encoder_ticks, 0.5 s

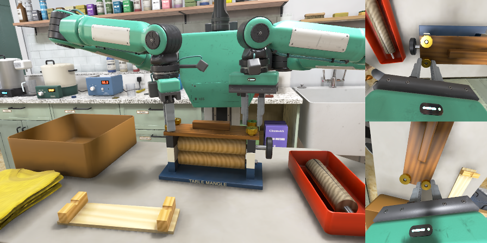R joints 111 33 -106 106 -74 81 137, 543 -116 145, -1 1 -100, 93 38 0, 24. L joints 91 32 -81 111 -85 99 -116, 509 92 147, 0 0 -100, -27 -96 0, 24. Torso joints 606. Base. Camera 1138 32 334, -94 -18 -29, -17 98 -5
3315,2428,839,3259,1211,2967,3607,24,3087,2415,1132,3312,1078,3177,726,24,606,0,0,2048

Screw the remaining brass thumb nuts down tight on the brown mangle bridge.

3338,2417,807,3255,1232,2950,3894,15,3076,2416,1143,3310,1073,3182,226,15,605,0,0,2048
